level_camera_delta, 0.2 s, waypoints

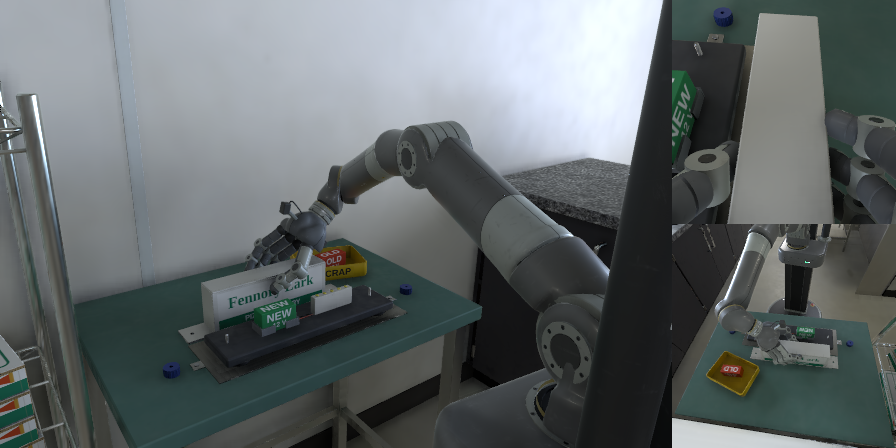R -143 508 1083, -60 67 -44, -59 0 81, 52, tips 0 -40 176, 30 36 178, 0 36 178, -30 36 178. Camera 591, 0 33 94, 100 -1 0

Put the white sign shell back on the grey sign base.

R503437498500501500485t500520495i500489498m500489498r500489498
